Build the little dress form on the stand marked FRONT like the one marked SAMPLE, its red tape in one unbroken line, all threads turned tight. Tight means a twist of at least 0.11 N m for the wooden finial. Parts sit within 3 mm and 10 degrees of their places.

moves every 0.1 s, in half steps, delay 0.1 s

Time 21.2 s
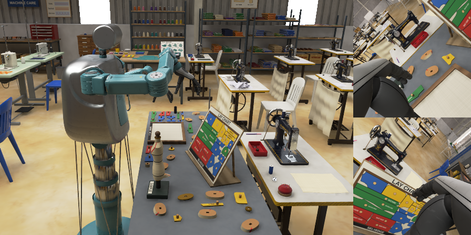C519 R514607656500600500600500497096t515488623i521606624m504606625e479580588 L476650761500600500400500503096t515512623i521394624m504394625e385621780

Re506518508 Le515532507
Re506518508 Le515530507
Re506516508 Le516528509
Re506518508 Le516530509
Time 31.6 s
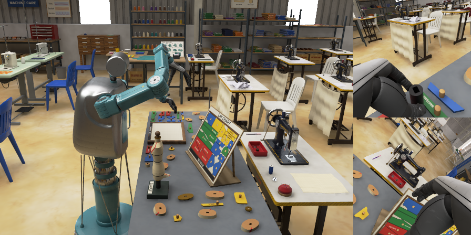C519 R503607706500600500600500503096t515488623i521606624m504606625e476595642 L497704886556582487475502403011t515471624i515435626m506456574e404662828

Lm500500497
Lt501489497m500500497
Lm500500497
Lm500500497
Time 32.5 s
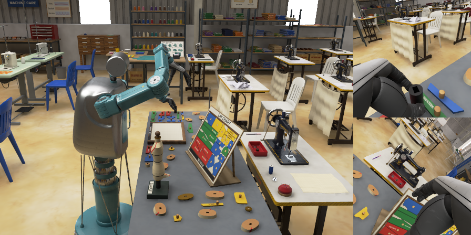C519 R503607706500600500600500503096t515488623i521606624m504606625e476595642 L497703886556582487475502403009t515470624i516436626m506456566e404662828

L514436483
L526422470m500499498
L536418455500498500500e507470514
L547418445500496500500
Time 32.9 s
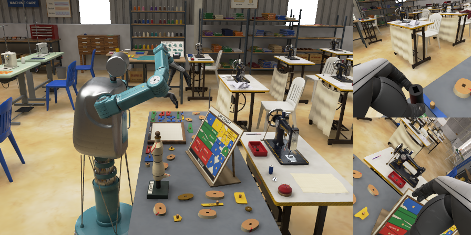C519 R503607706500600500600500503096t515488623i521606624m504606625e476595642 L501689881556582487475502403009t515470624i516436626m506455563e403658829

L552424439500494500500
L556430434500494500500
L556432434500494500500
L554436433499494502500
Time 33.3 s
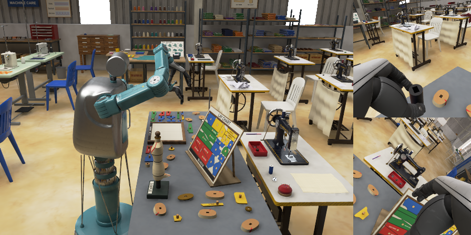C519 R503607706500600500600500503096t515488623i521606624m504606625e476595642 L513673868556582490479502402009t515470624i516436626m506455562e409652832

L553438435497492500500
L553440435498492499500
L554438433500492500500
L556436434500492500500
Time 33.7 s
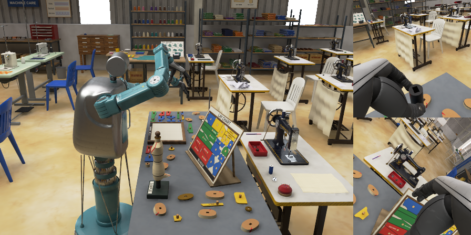C519 R503607706500600500600500503096t515488623i521606624m504606625e476595642 L524660855557582493485501401009t515470624i516436626m506455562e422650830

L557434433500492500500
L555434432501492498500
L555432432501492498500
L557432433500492500500
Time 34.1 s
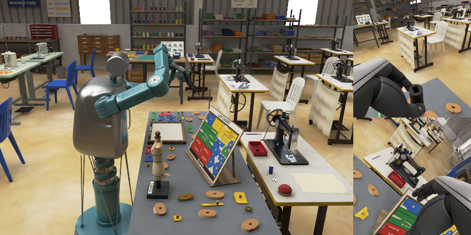C519 R503607706500600500600500503096t515488623i521606624m504606625e476595642 L535647840557582497492502400009t515470624i516436626m506455562e442648822

L558432431500492500500
L555432432500492500500
L553434435500494500500
L548444444501496498500
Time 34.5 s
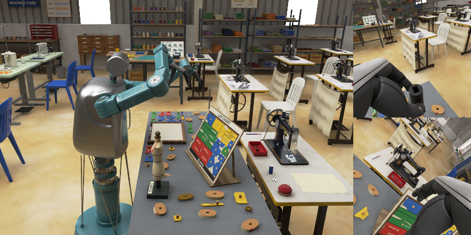C519 R503607706500600500600500503096t515488623i521606624m504606625e476595642 L547632826557582500498502400009t515470624i516436626m506455562e460640810

L539458454
L527476468
L517490480
L506498492498498499500
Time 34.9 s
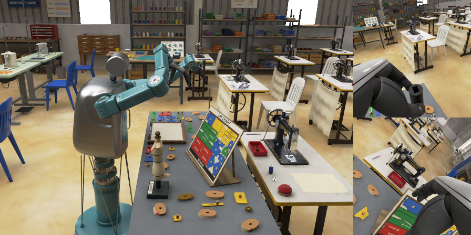C519 R503607706500600500600500503096t515488623i521606624m504606625e476595642 L554624817557582501499502400009t515470624i516436626m506455562e469631799

L501498498
L500500500500500500500
hold
L502502501
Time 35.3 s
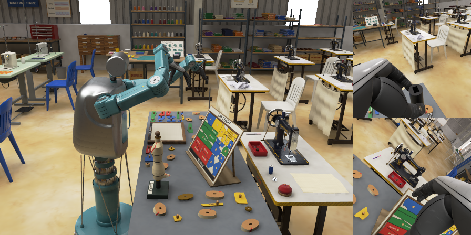C519 R503607706500600500600500503096t515488623i521606624m504606625e476595642 L555624817557582501500502400009t515470624i516436626m506455562e469630798

L506502500
L510504498
L515508495502498501500
L518510494
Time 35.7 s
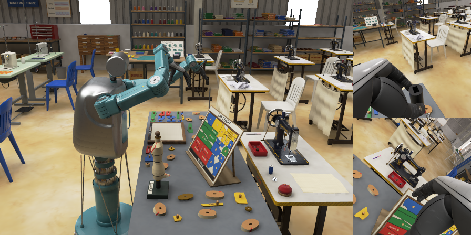C519 R503607706500600500600500503096t515488623i521606624m504606625e476595642 L556625817557582501500502400009t515470624i516436626m506455562e470630797

L522512493503498500500
L519514493
L515512495
L510510498
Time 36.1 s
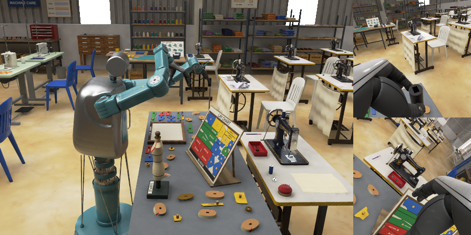C519 R503607706500600500600500503096t515488623i521606624m504606625e476595642 L561628815557582503501503400009t515470624i516436626m506455562e472629794

L506508500
L502510501
L500512500
L500514500
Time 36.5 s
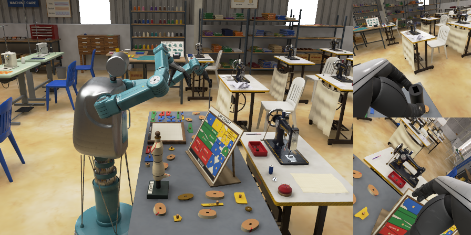C519 R503607706500600500600500503096t515488623i521606624m504606625e476595642 L562630815557582503501503400009t515470624i516436626m506455562e472629793

L500516500
L500520500
L500526500
L499538502e492522512
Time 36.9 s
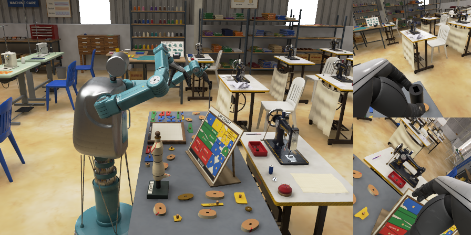C519 R503607706500600500600500503096t515488623i521606624m504606625e476595642 L562633815557582503501503400009t515470624i516436626m506455562e471632794

L499558502e489532517
L500574500
L500584500
L500588500
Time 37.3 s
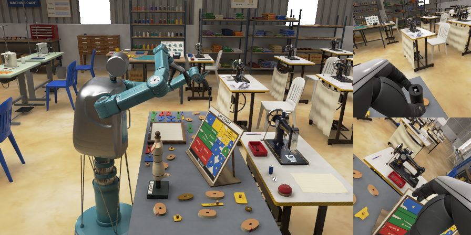C519 R503607706500600500600500503096t515488623i521606624m504606625e476595641 L561646815557582503501504400009t515470624i516436626m506455562e469639796

L499590502
L499590502
L500590500
L500590500
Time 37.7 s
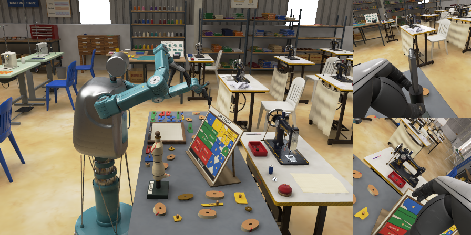C519 R503607706500600500600500503096t515488623i521606624m504606625e476595642 L561665815557582503501503400009t516470624i516437626m506455562e466650797

L500590500
L499590502e490530497
L499584502e491526495
L499576502e491524492
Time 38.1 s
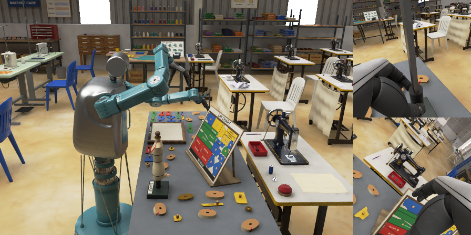C519 R503607706500600500600500503096t515488623i521606624m504606625e476595642 L561685815557582503501503400010t516471624i516437625m506455562e462657796

L500564500e496518489
L500550500
L500534500
L499520502t501492498i500508497
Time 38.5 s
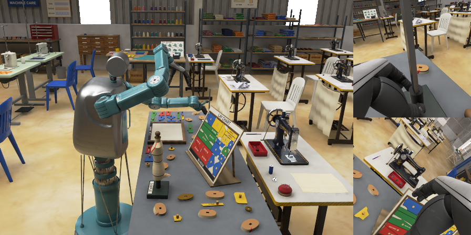C519 R503607706500600500600500503096t515488623i521606624m504606625e476595642 L561697815557582503501503400010t516471624i516437625m506455562e461661794

L500508500t500497499i500503499
L500502500500498500500t500501500i500499500
Lt500501500i501498500
Lt500501500
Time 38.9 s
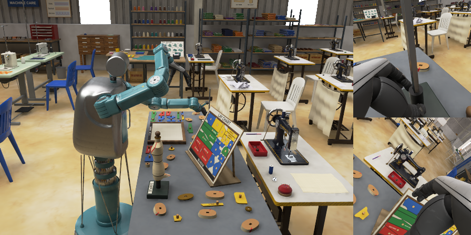C519 R503607706500600500600500503096t515488623i521606624m504606625e476595642 L561699815557582504502504400012t516472624i516436625m506455562e461662793

Lt500502500i500498500
Lt500504500i500496500
hold
Lt500501500i500497500m500501503
Lm500501506
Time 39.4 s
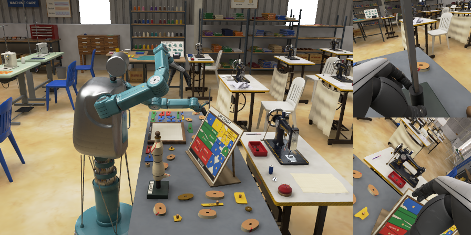C519 R503607706500600500600500503096t515488623i521606624m504606625e476595642 L561699815557582504502504400017t515476624i516432625m506455562e461662793

Lt500500501i499499500
Lm500500506
Lm500500506
Lm500500502
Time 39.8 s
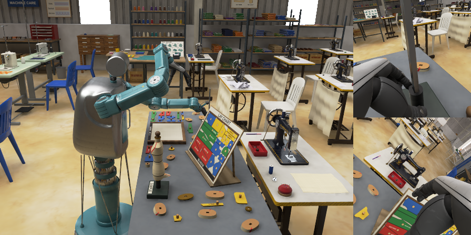C519 R503607706500600500600500503096t515488623i521606624m504606625e476595642 L561699815557582504502504400018t515476625i515430625m506456569e461662793

Lt500500499m500500502
Lm500500502
Ri499500500m500493500
Ri497500500m500467494
Ri495500500m501445473
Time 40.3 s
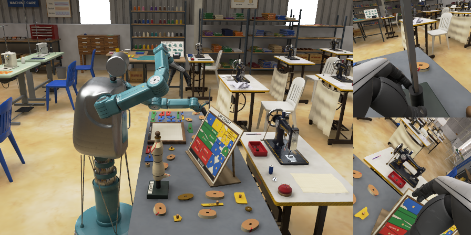C519 R503607706500600500600500503096t515488623i521606624m504601625e476595642 L561699815557582504502504400018t515476624i515430625m507457574e461662793

Ri495500500m502450457
Rm502473461
hold
Rm500498492
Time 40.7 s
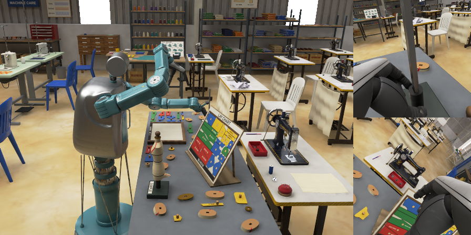C519 R503607706500600500600500503072t515488623i515605624m506545582e476595642 L561699815557582504502504400018t515476624i515430625m507457574e461662793

Rm500499495
Rm500500496
hold
hold
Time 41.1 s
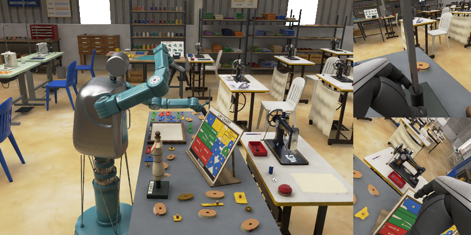C519 R503607706500600500600500503072t515488623i515605624m506544575e476595642 L561699815557582504502504400018t515476624i515430625m507457574e461662793

hold
R499500489t500503501i500491502 L494494500
R499500473t500509502i500486502e497496469 L484482500
R499502449503496500500t500511501i500484501e492490435 L471466497
R497502426503490500500t500512500i500488500e484488405 L458450493500502500500
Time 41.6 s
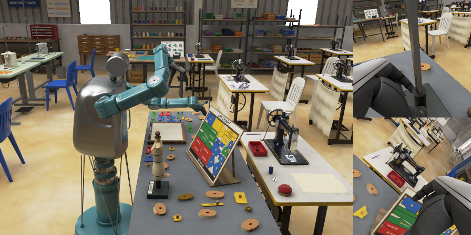C519 R503607702500600500600500503060t515494625i515594626m506544574e476595639 L559696815557582504502503400018t515476624i515430625m507457574e460663795

R497504408507482501500t500510500i500491500e473494380 L448436490499508502500
R497506398510476503500t500511500i500495500e461504364 L442428485500516503500
R497508395513470503500t500503500i500497500e456528366 L439426479500524503500
R496506394513468503500t500506500i500493500m500500497 L441426474500530503500
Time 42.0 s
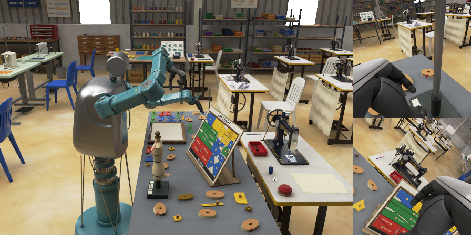C519 R502608683499600506598500517041t515507625i515583626m506544574e470594615 L548682812557582500494504400018t515476624i515430625m507457574e452664805

R497508395512470505500t500502500i500500499m500499500 L442428472500536503500
R499508397512470505500i500498500 L445426469499540502500e455472553
R497510395509472505500t500501500i500503500m500500501 L445426469499542502500e456466552
R497510395509474505500 L446428467500542500500e458464546
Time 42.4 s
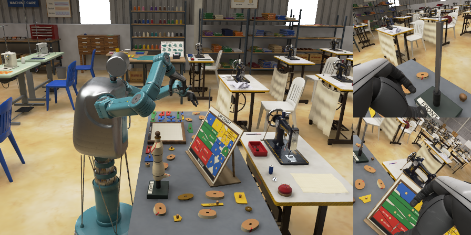C519 R501610661495599515592499539037t515510625i515581625m506543574e461605592 L536667805554583485468504405018t515476624i515430625m507457574e443660816

R497508395509478505500i500502500 L447428470498542499500
R496508397506480505500 L447428473497540500500
R497508405503484503500 L447430479499532502500
R497508416502490501500 L453438484500522500500
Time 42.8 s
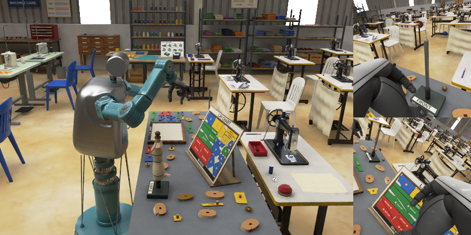C519 R500612639489598519585499553038t515510625i515582625m506544574e449614580 L524652799548582470443504418018t515476624i515430625m507457574e434653825

R498506441500496503500 L464454490
R497504463 L477472496
R500502484 L490488499
L497496500
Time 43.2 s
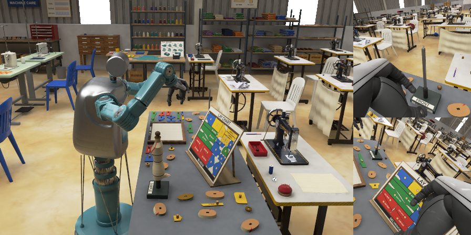C519 R499613628487597519583500556038t515510625i515582625m506544574e444616576 L517644797546582467438504422018t515476624i515430625m507457574e431648828

hold
R500500500
B500499500
B500493504
B500483511
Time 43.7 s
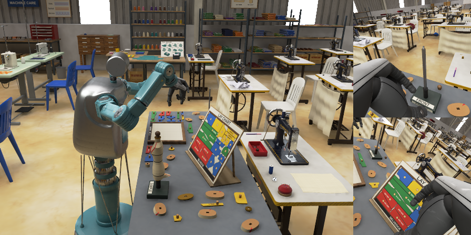C519 R499613627487597519583500556038t515510625i515582625m506544574e444616575 L517643797546582467438504422018t515476624i515430625m507457574e431648828

B499472518
B499461524
B499452530
B500444535
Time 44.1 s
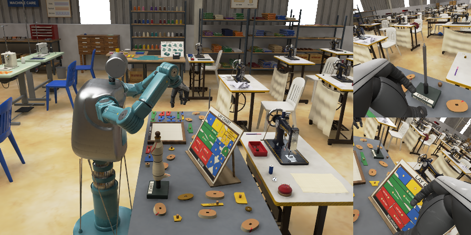C519 R504613621486597518579500561038t515510625i515582625m506544574e450616567 L511643791548582470442503418018t515476624i515430625m507457574e424648819

B500439539
B500436541
B500435542
B500436541
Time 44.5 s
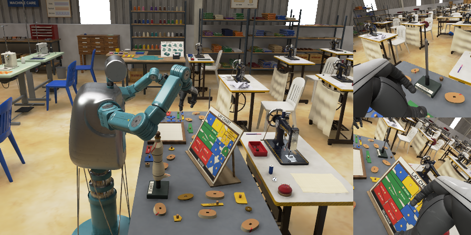C519 R514613608484597516572500570038t515510625i515582625m506544574e466616550 L501643778551582476453504412018t515476624i515430625m507457574e412648797

B500440538
B500445535
B500453530
B499462525
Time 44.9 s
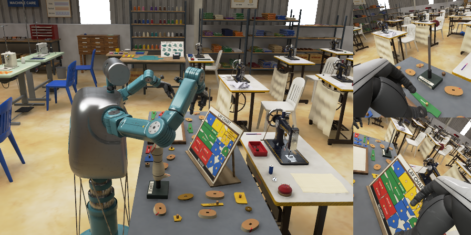C519 R525613598482597515563500578038t515510625i515582625m506544574e484616534 L492643765554582482463504407018t515476624i515430625m507457574e401648773

B499472518
B500483511
hold
hold
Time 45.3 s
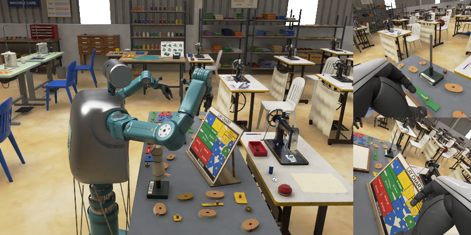C519 R530613594482597514559500580038t515510625i515582625m506544574e494616527 L489643759555582485467504406018t515476624i515430625m507457574e397648760

hold
hold
hold
hold
